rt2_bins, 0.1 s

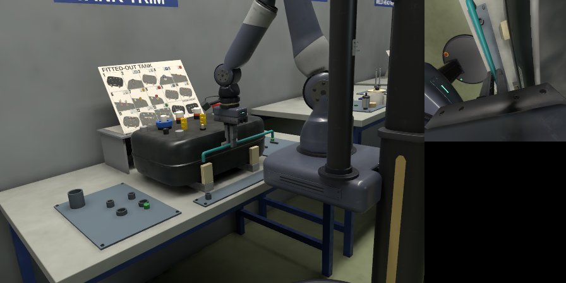R 338 108 152, 0 0 -100, 100 0 0, 8. Base. Camera -418 839 447, 73 -63 -26, -66 -74 -7

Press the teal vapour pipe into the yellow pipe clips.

0 136 128 144 128 128 128 254 128 128 128
